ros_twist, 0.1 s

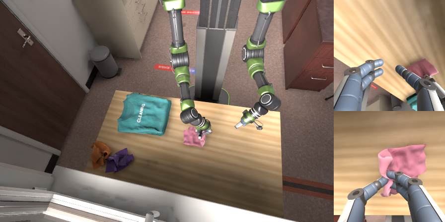R 536 12 885, 0 6 -100, 0 -100 -6, 0, tips 0 -11 143, 12 2 145, -12 2 145. L 476 216 952, 0 -18 -98, 70 -70 13, 25, tips 0 22 145, 12 -21 146, -12 -20 147. Base. Camera 951 5 2022, -41 -19 -89, -21 97 -11

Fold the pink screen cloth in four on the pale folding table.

right_twist: {linear: {x: -0.001, y: -0.085, z: -0.013}, angular: {x: 0.32, y: 0.01, z: -0.01}}
right_gripper: {position: 0.001}
right_thumb: {thumb_x: 0.000, thumb_y: 0.000, thumb_z: 0.000}
right_index: {index_x: 0.000, index_y: 0.000, index_z: 0.000}
right_middle: {middle_x: 0.000, middle_y: 0.000, middle_z: 0.000}
left_twist: {linear: {x: 0.000, y: 0.000, z: 0.000}, angular: {x: 0.00, y: 0.00, z: 0.00}}
left_gripper: {position: 0.026}
left_thumb: {thumb_x: 0.000, thumb_y: 0.000, thumb_z: 0.000}
left_index: {index_x: 0.000, index_y: 0.000, index_z: 0.000}
left_middle: {middle_x: 0.000, middle_y: 0.000, middle_z: 0.000}
cmd_vel: {linear: {x: 0.000, y: 0.000}, angular: {z: 0.00}}
